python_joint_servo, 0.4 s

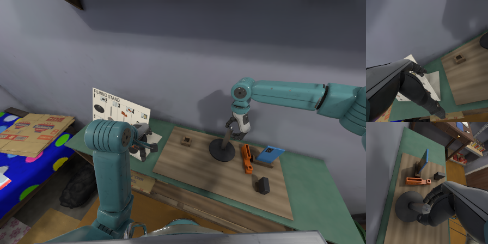R joints 94 40 -103 90 93 -88 -165, 488 -244 191, 35 24 -91, -74 -52 -42, 34, tips 15 23 125, 21 71 125, 4 71 125. L joints 16 -8 -19 137 -16 -115 7, 392 130 236, 0 0 -100, -100 1 0, 96, tips 15 12 123, 21 -106 124, 4 -106 125. Torso joints 385. Base. Camera 124 -3 642, 69 -2 -73, -3 -100 0
right.servo_j([1.641, 0.705, -1.805, 1.577, 1.625, -1.536, -2.884])
right.gripper.move(0.034)
right.move_thumb(0.015, 0.023, 0.125)
right.move_index(0.021, 0.071, 0.125)
right.move_middle(0.004, 0.071, 0.125)
left.servo_j([0.286, -0.144, -0.334, 2.399, -0.285, -2.010, 0.122])
left.gripper.move(0.096)
left.move_thumb(0.015, 0.012, 0.123)
left.move_index(0.021, -0.106, 0.124)
left.move_middle(0.004, -0.106, 0.125)
torso.move(0.385)
base.move(0.000, 0.000, 0.000)

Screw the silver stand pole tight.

right.servo_j([1.641, 0.703, -1.805, 1.576, 1.626, -1.536, -2.883])
right.gripper.move(0.025)
right.move_thumb(0.015, 0.025, 0.125)
right.move_index(0.021, 0.069, 0.125)
right.move_middle(0.004, 0.063, 0.125)
left.servo_j([0.286, -0.144, -0.333, 2.398, -0.284, -2.009, 0.121])
